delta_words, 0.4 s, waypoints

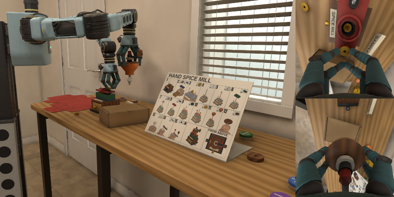R -89 104 1295, 0 100 0, 75 0 67, 76, tips 18 -45 131, 19 47 131, -19 47 131, -19 -45 131. L -202 251 1458, 6 100 -5, 63 0 78, 18, tips 18 17 131, 19 -18 130, -19 -7 127, -19 5 127. Base. Camera 406, 0 21 98, 100 -1 0

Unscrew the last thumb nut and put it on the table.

R up 1 tipaway 0 close 15t499529497i503456491m503458491r503540491 L right 3 up 5 away 17 ccw 57 close 14t500488496i500519492m500507497r500493497 B500500500
